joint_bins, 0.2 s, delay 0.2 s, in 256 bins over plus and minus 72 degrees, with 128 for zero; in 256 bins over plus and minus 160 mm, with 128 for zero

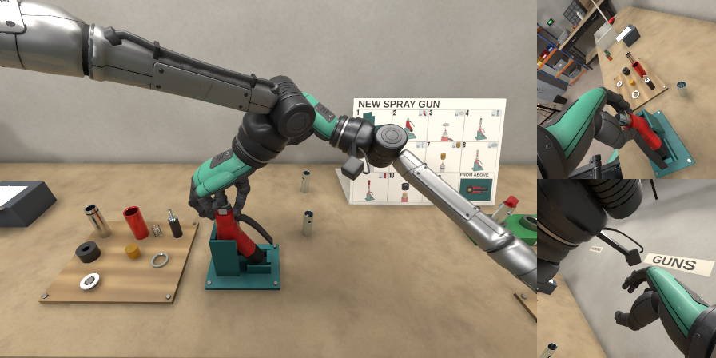R joints 66 35 -44 91 123 -26 -59, 646 3 1013, 42 76 -49, 25 43 87, 45, tips 15 17 124, 23 77 125, 6 77 125, -10 40 66, -22 39 59. L joints 138 9 -123 89 110 -102 154, 509 81 913, 0 0 -100, -1 -100 0, 25, tips 15 -26 124, 24 -65 125, 6 -67 125, -10 -42 56, -22 -42 51. Torso joints 155. Base. Head 0 22. Camera 200 0 1209, 81 0 -59, 0 -100 0

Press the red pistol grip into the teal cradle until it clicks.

128 128 128 128 128 128 128 121 128 128 128 128 128 128 128 128 128 128 128 128 128 128 128 128 128 128 128 128 128 128 28 128 128 128 128 128 128 128 128 128 128 128 128 128 128 128 128 128 128 128 128 128
